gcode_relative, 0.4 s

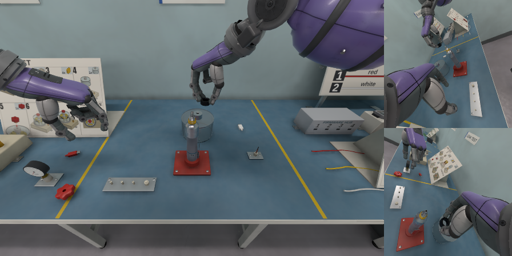R 556 -35 227, 1 -1 -100, 59 81 0, 19, tips 15 27 125, 23 63 125, 6 59 126, -10 43 56. L 450 235 202, 0 0 -100, -49 87 0, 32, tips 15 -14 124, 15 -79 126, 6 -44 74, -10 -40 65. Base. Head 0 40. Camera 202 0 418, 77 0 -64, 0 -100 0

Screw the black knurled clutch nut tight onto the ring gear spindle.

T1 G91 G1 X-42.0 Y29.4 Z18.3 A0.1 B0.4 C10.1 S4.0
T2 G91 G1 X0.0 Y0.0 Z0.0 A0.0 B0.0 C0.0 S32.1
